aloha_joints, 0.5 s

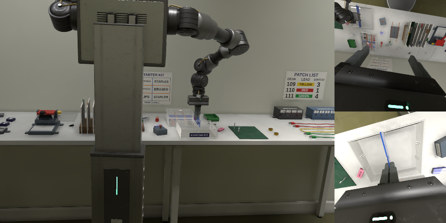R joints 72 52 -115 103 -53 -20 131, 405 -374 901, 0 0 -100, -12 99 0, 1. L joints 135 -12 -110 83 -64 47 -171, 451 -80 1360, 0 0 -100, 0 100 0, 110. Torso joints 932. Base. Camera -1426 -158 1431, 96 -2 -27, -1 -100 4
[2.359, -0.218, -1.911, 1.455, -1.121, 0.821, -2.982, 1.00, 1.250, 0.900, -2.007, 1.799, -0.929, -0.344, 2.285, 0.01, 0.932, 0.000, 0.000, 0.000]

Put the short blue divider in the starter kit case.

[2.359, -0.217, -1.912, 1.455, -1.120, 0.822, -2.983, 1.00, 1.220, 0.884, -2.006, 1.759, -0.902, -0.345, 2.261, 0.00, 0.932, 0.000, 0.000, 0.000]
